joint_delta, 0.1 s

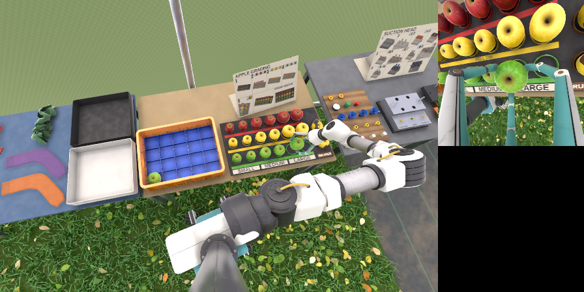R joints 65 102 -121 84 -42 32 -91, 270 -623 107, 24 20 -95, -75 -58 -31, 68, tips 0 -40 198, 35 21 199, -35 21 199. Torso joints 493. Base. Camera 24 -36 1252, 33 -13 -93, -39 -92 -1

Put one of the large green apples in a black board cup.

R514457423476595449423485t500522496i466481490m535482490 B500500500
